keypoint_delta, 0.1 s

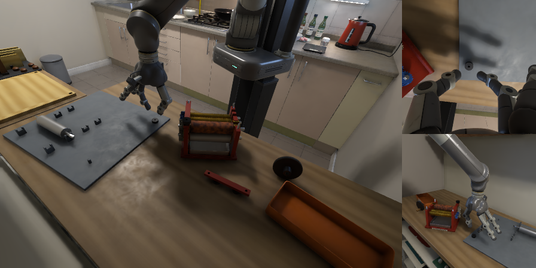R -152 398 611, -1 100 0, -88 -1 48, 35, tips 0 -30 175, 30 125 157, 0 28 178, -30 125 157. Base. Camera 480, 4 65 76, 100 -7 0

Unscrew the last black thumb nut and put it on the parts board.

R500490500504500498496500502t500500500i500500500m500501500r500500500 B500500500
